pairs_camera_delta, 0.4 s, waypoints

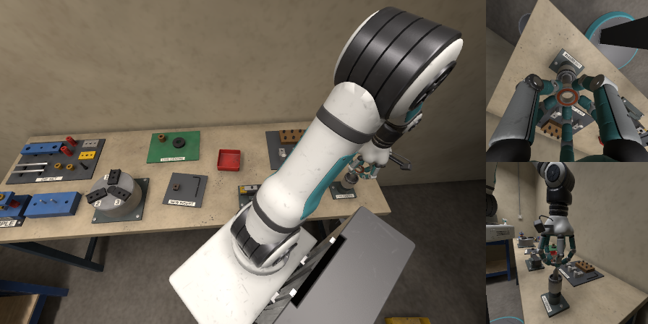R 420 22 793, 0 56 83, -98 -16 10, 37, tips 0 -25 146, 25 -8 145, 16 22 146, -16 22 145, -24 -8 145. Camera 842, 0 -57 -82

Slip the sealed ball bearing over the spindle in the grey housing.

position x=+0 y=+2 z=+4 grip=-16 thumb thumb_x=+1 thumb_y=+25 thumb_z=-15 index index_x=-31 index_y=+11 index_z=-21 middle middle_x=-20 middle_y=-28 middle_z=-22 ring ring_x=+19 ring_y=-27 ring_z=-21 little little_x=+30 little_y=+10 little_z=-20
